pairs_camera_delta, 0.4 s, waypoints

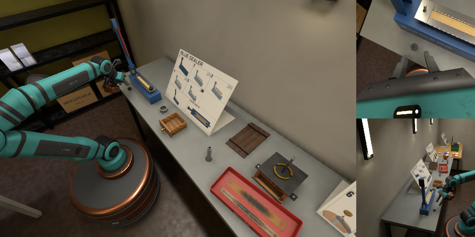R -352 -227 1103, 23 23 94, 95 16 -27, 44. Base. Camera 710, -9 -67 -74

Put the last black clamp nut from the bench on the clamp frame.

position x=+12 y=+17 z=+71 rotation rx=+0.8 ry=-0.6 rz=-0.2 | base forward=+0 left=+0 turn_left=+0.0
